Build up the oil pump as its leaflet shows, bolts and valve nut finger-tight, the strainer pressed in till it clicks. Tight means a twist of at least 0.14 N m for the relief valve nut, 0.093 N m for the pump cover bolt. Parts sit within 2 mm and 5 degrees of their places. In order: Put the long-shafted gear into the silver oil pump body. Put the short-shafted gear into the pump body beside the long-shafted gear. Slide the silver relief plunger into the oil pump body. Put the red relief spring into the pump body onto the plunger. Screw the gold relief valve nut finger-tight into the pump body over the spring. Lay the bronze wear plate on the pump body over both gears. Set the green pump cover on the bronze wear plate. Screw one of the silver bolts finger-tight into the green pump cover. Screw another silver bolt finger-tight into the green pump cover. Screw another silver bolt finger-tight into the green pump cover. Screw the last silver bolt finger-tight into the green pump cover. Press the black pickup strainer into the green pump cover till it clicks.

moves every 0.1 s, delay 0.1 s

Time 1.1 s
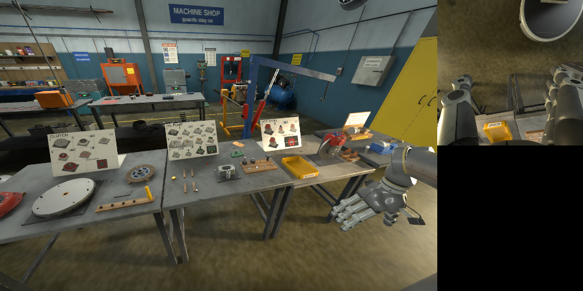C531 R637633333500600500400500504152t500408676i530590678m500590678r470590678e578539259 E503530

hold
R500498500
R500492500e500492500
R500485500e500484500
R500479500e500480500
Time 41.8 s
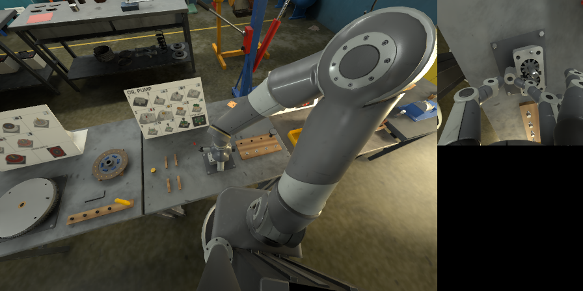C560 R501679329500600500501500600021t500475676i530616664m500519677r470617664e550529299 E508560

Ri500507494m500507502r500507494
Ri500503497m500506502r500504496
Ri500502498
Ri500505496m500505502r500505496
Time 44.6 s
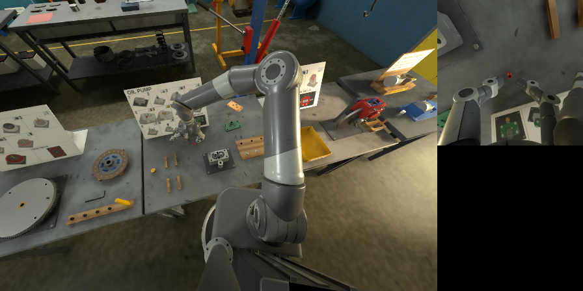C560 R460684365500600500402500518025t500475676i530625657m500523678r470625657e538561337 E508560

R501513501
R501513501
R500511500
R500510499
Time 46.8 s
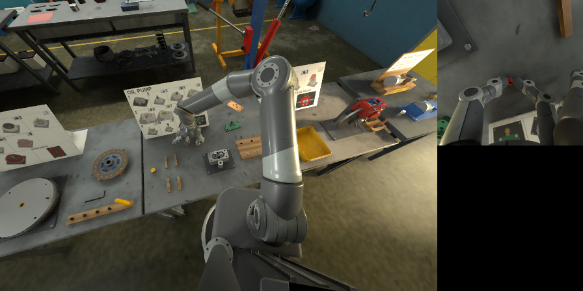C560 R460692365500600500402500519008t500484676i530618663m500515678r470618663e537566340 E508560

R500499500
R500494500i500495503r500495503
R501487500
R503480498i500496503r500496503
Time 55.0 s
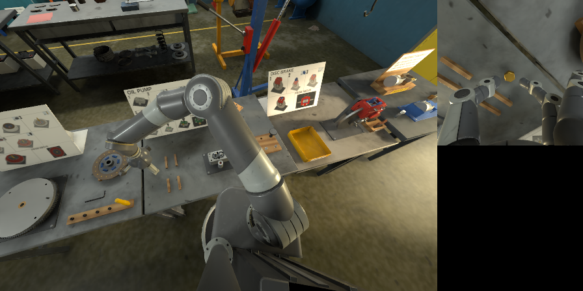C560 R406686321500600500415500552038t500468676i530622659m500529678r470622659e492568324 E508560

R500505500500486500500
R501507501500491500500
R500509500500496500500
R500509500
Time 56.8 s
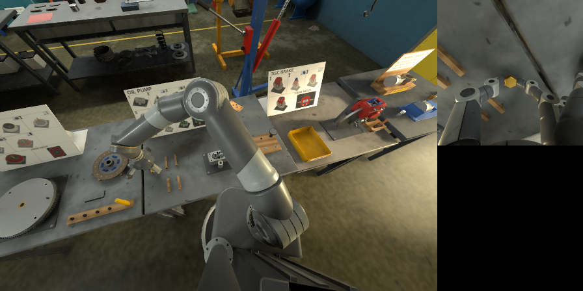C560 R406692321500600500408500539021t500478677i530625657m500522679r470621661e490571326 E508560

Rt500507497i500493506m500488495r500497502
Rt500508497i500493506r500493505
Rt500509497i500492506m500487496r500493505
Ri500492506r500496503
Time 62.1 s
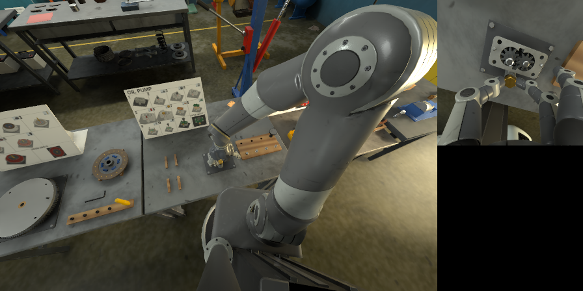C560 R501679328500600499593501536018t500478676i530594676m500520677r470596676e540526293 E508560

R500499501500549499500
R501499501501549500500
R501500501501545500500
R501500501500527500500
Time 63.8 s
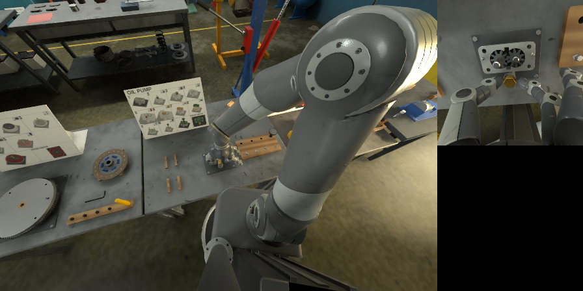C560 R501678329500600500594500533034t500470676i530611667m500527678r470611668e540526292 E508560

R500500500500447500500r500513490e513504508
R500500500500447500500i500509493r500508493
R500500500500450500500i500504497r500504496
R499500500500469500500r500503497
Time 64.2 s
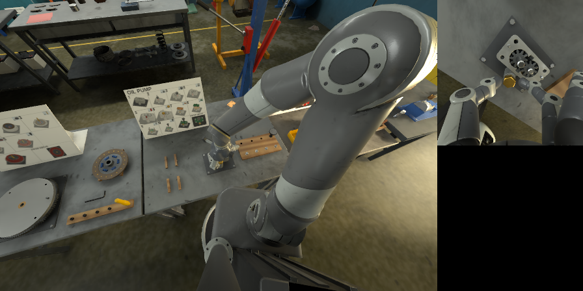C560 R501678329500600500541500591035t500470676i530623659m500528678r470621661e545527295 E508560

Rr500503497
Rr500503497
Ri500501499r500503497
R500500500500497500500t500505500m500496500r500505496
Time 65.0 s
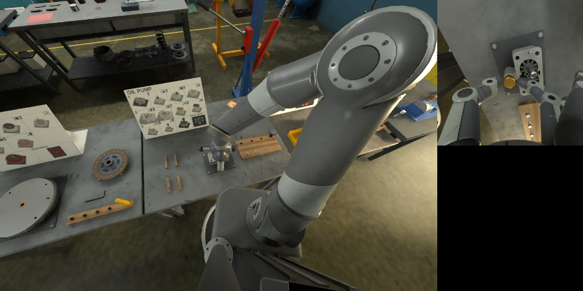C560 R501678329500600500493500600025t500475676i530625657m500523678r470623659e550529298 E508560

Rt500499500m500495500
R500500500500505500500m500495500
R500500500500524500500t500505498i500499501m500495498r500501499
R500500500500544500500t500511497i500494505m500488495r500498501
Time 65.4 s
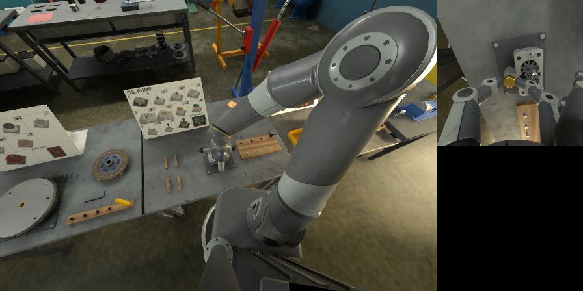C560 R501678329500600500508500600022t500474676i530625657m500520678r470623659e548529297 E508560

R500500499500553500500t500516494i500493506m500480491r500494505
R501499500500554500500t500515495i500493506m500479491r500492507e489497492
R500499500500553500500t500515495i500492506m500479491r500493505
R500499500500553500500i500492506r500494504
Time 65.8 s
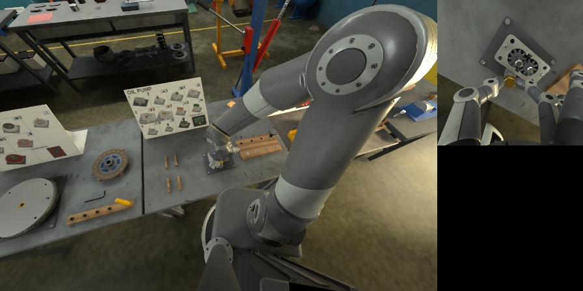C560 R501678329500600500579500562019t500477676i530617663m500519678r470613666e542527294 E508560

R500499500500554500500i500492506m500479491r500495503
R500499500500554500500i500492505r500493504
R500499500500553500500i500492505r500493504
R500499500500549500500i500493504r500493504
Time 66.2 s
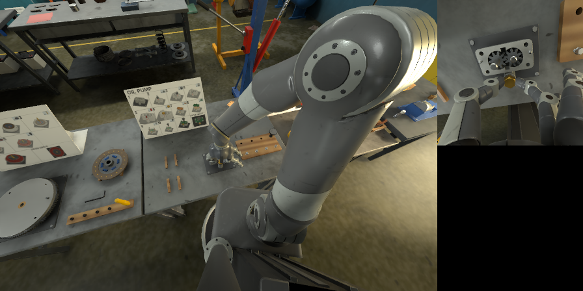C560 R501678329500600499598500483019t500477676i530607670m500519678r470606671e537526290 E508560

R500499500501530500500i500492504r500493504
hold
R500499501500501500500t500513495i500494503r500496502
Ri500494503r500497501
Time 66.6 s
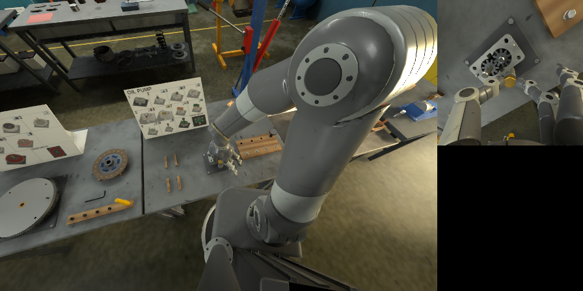C560 R501678328500600500590500457019t500478675i530599674m500519678r470599675e535525289 E508560

hold
Rt500510497i500498501m500483494
Rt500503499i500502499m500494498r500501500
Rt500499500m500501500
R500499501500498500500t500498500m500502500
R501499501500494500500t500497500i500502499m500503500e504501503
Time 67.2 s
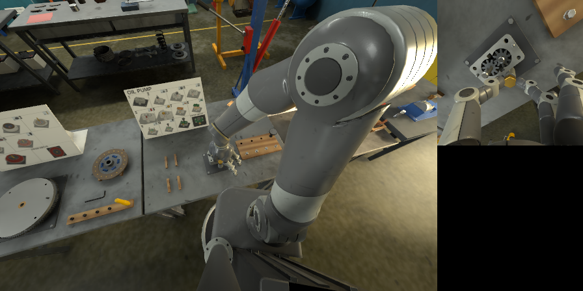C560 R501678328500600500590500457022t500477676i530597675m500521678r470598675e536525289 E508560

R501500500500476500500t500496500m500503500
R501500500500456500500t500494500i500514492m500506500r500513492
R500500500500448500500i500516490r500516490
R500500500500447500500t500497500i500516490r500516490
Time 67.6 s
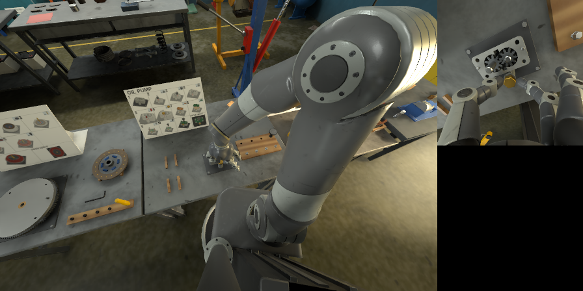C560 R501678329500600500600500503031t500472676i530604672m500526678r470604672e539526291 E508560

R500500500500446500500i500515489r500515489e513504508
R500500500500446500500i500511492r500511491
R500500500500447500500i500508493r500508493
R499500500500451500500r500505496
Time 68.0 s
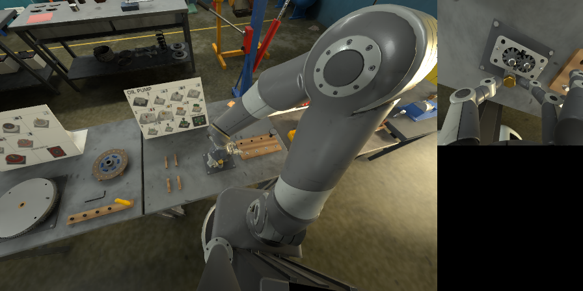C560 R501678329500600500565500576035t500470676i530622659m500528679r470621660e544527294 E508560

R500500500500470500500i500502498
hold
R500500500500499500500
hold
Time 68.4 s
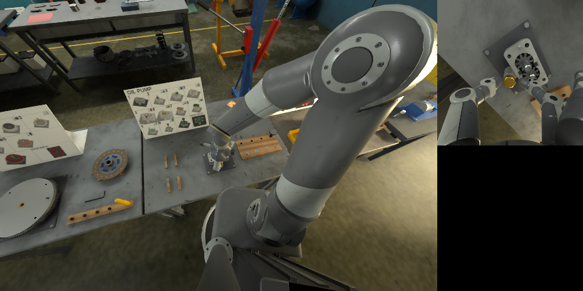C560 R501678329500600500533500595035t500470676i530625657m500528679r470625657e546528295 E508560

R500500500500497500500t500504500m500495500e505502503
R500500500499478500500t500505500m500494500
R500500500499461500500t500505500
R500500500500471500500t500505500m500494500
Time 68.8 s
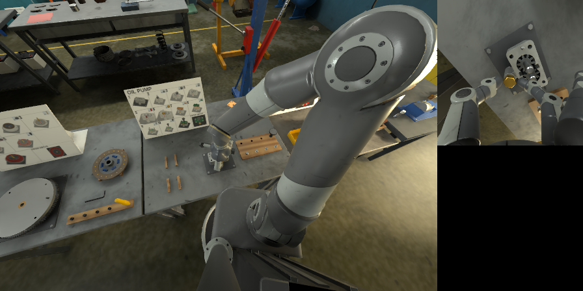C560 R500678329500600500509500600028t500473676i530625657m500524679r470625657e549529298 E508560

Rt500505500m500494500
Rt500499500m500494500
R500500500500505500500t500501500m500497499
R500500500500524500500t500506498i500497503m500490496r500498501
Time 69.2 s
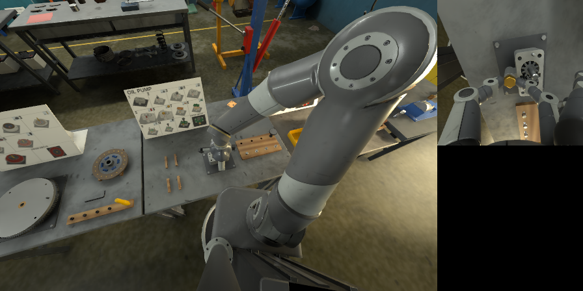C560 R501678329500600500493500600022t500475676i530625657m500520679r470625657e550529298 E508560

R501500500500544500500t500513495i500493506m500483492r500494505
R501500500500552500500t500516494i500493506m500478490r500492506
R500500500500553500500i500492506m500479491r500492506e488496493
R500499499500554500500i500492506m500479491r500492506
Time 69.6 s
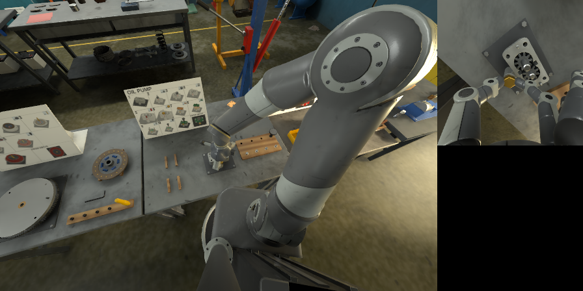C560 R501678329500600500556500583019t500476676i530619662m500518678r470618662e544527294 E508560

R500499500500554500500t500515495i500492506r500492505
R500499500500553500500i500492505r500492505
R500499500500553500500i500492505r500492505
R500499500500553500500i500492505r500492505e491498494
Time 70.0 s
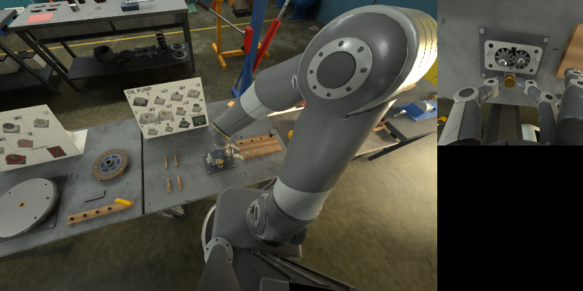C560 R501678329500600499599500514019t500477676i530609669m500519678r470609668e538526291 E508560

R500499500501549499500i500492505r500492505
R500499500501530499500i500492504m500478491r500492504
R500499500500510500500r500491504
hold
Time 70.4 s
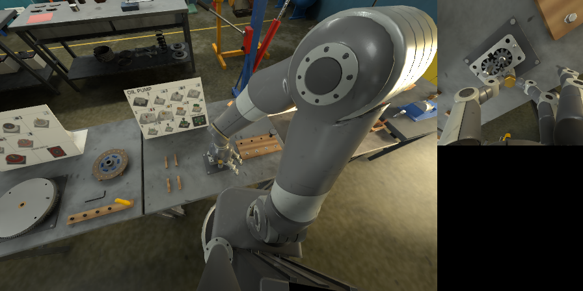C560 R501678328500600500590500457018t500477676i530600674m500519678r470600674e536525289 E508560

Ri500496502r500496502
Rt500511496i500497501m500483493r500499501
Rt500504499i500499500m500494498r500501500
Rt500499500i500502499m500501500r500502499
Rt500498500m500502500
R500500500500495500500t500497500m500503500
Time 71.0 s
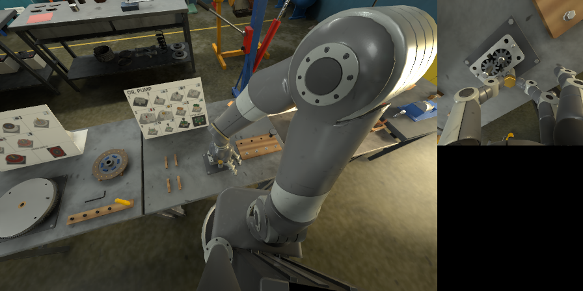C560 R501678328500600500591500458022t500476676i530597675m500521679r470596675e536525289 E508560

R500500500500476500500t500496500m500504500
R500500501500456500500t500493500i500513493m500507500r500514493e510502506
R500500501500448500500t500496500i500517490r500517490
R500500500500447500500i500516490m500504500r500516490
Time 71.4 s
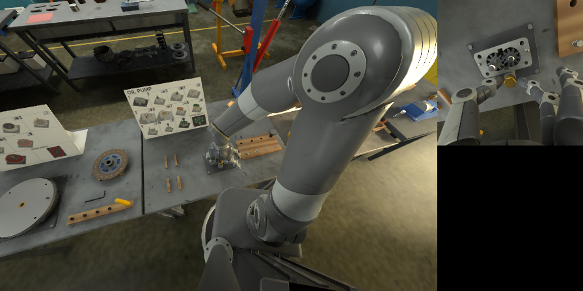C560 R501678329500600500599500513033t500470676i530607670m500527678r470607670e539526291 E508560

R500500499500447500500i500515489r500515489
R500500500499447500500i500511491r500511492e514503509
R500500500499447500500i500508493r500509494
R500500501500450500500i500504496r500505496
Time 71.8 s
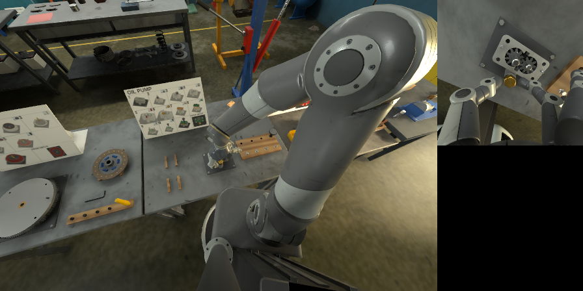C560 R501678329500600500557500582035t500470676i530622659m500528679r470622659e544527294 E508560

R500500500500470500500
R500500499500491500500i500502499
Rr500502498
Rr500503497
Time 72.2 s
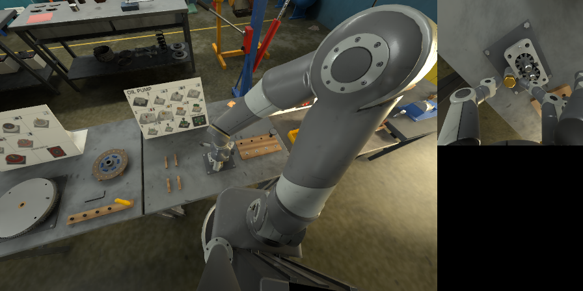C560 R501678329500600500533500595035t500470676i530626656m500528679r470622659e546528295 E508560

R500500500500497500500t500505500m500495500r500502498
R500500501500477500500m500494500e510504506
R500500500499460500500t500505500
R501500500499471500500t500505500m500494500r500503497
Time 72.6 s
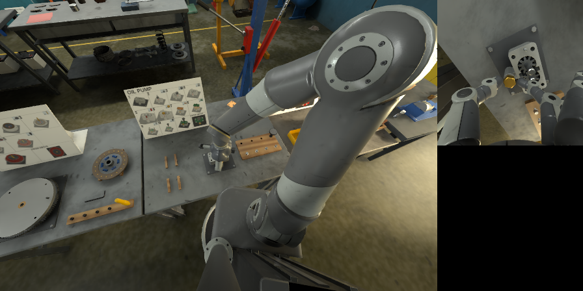C560 R501678329500600500500500600026t500474676i530625657m500524679r470621660e549529298 E508560

Rt500500499m500494500
Rt500499500m500494500
R500500500500505500500t500501499m500498499
R500500500500524500500t500508498i500498502m500491496r500502498
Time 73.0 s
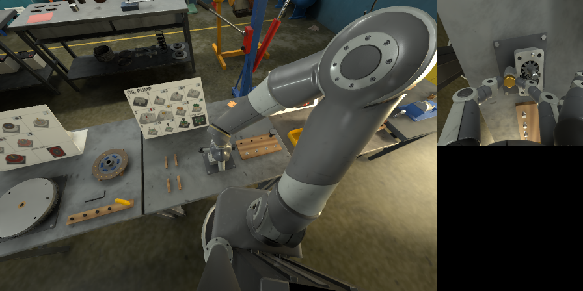C560 R501678329500600500495500600022t500474676i530625657m500520679r470621660e550529298 E508560

R500500500500544500500t500513496i500494505m500483493r500498501
R500500500500552500500t500516495i500491508m500478491r500494504
R500500500501554500500i500491507m500478491r500493505e487495492
R500499500501554500500i500492506r500495504
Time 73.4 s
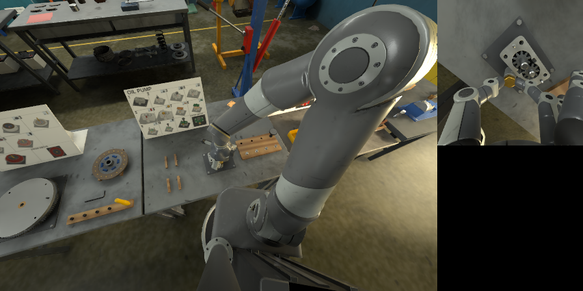C560 R501678329500600500565500576019t500477676i530617663m500519678r470611668e544527294 E508560

R500499500500553500500i500492506r500498501
R500499500500553500500i500492505
R500499500500553500500i500492505r500500499
R500499500500553500500
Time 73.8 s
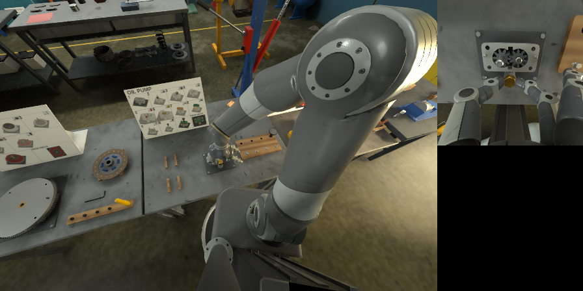C560 R501678329500600500600500504019t500477676i530607670m500519678r470604673e538526291 E508560

R500499500500550500500i500493504
R500499500501530500500
R500499500501510500500
Ri500496502r500505497
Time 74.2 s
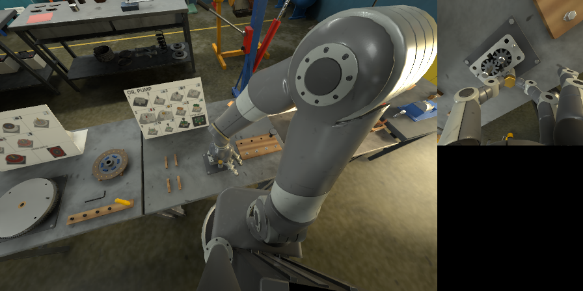C560 R501678328500600500590500457019t500477675i530601674m500519678r470602674e535525289 E508560

hold
Rt500510496m500483493r500504498
R500499501500499500500t500504499i500501500m500494498r500499500
Rt500499500i500502499m500501500r500497502
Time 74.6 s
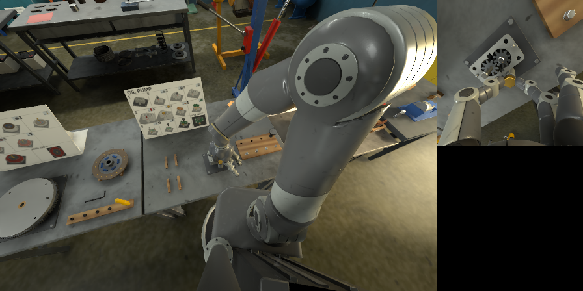C560 R501678328500600500590500457019t500477676i530599675m500520678r470605672e535525289 E508560

Rt500498500m500502500r500497502
R500500500500495500500t500496500m500503500r500499501
R500500500500476500500t500496500m500503500e507501505
R500500500500456500500t500494500i500512493m500507500r500510493
